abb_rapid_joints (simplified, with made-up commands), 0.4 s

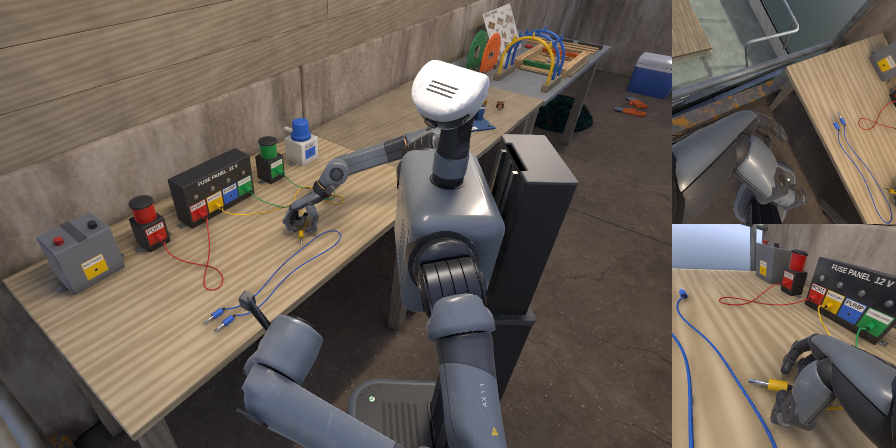R joints -42 69 14 115 -93 33 -171, 395 -334 15, 2 41 -91, 99 -11 -3, 13, tips 17 26 108, 26 66 109, 6 44 75, -13 40 67. L joints -13 60 35 123 -83 100 -99, 363 265 240, -12 -84 -52, -57 -37 73, 48, tips 17 -2 124, 28 -90 125, 6 -44 75, -13 -40 66. Torso joints 627. Base. Camera 238 755 898, 3 -79 -61, -100 -4 0
T_ROB_R: MoveAbsJ [-41.6,69.4,14.0,115.1,-92.6,33.0,-171.4], v10, fine, tool0;
T_ROB_R: g_MoveTo 12.7;
T_ROB_R: Set_thumb [17.4,26.0,107.8];
T_ROB_R: Set_index [25.7,66.4,108.8];
T_ROB_R: Set_middle [5.6,43.8,74.8];
T_ROB_R: Set_ring [-13.1,40.1,66.7];
T_ROB_L: MoveAbsJ [-13.2,59.8,35.1,123.0,-83.0,99.5,-99.0], v10, fine, tool0;
T_ROB_L: g_MoveTo 48.4;
T_ROB_L: Set_thumb [17.1,-2.2,123.9];
T_ROB_L: Set_index [27.6,-90.4,124.6];
T_ROB_L: Set_middle [5.6,-43.9,75.3];
T_ROB_L: Set_ring [-13.1,-40.0,66.4];
Set_torso [627.0];
Set_base [0.0,0.0,0.0];

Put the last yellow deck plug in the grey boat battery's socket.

T_ROB_R: MoveAbsJ [-40.1,69.0,11.2,114.1,-93.6,31.9,-171.9], v40, fine, tool0;
T_ROB_R: Set_thumb [17.8,25.3,107.7];
T_ROB_R: Set_index [25.5,66.2,109.1];
T_ROB_R: Set_middle [5.6,44.2,75.0];
T_ROB_L: g_MoveTo 48.6;
T_ROB_L: Set_thumb [17.5,-3.0,123.6];
T_ROB_L: Set_index [27.2,-90.6,124.6];
T_ROB_L: Set_middle [5.6,-43.6,75.4];
T_ROB_L: Set_ring [-13.2,-40.0,66.1];
Set_base [-0.1,0.0,0.0];
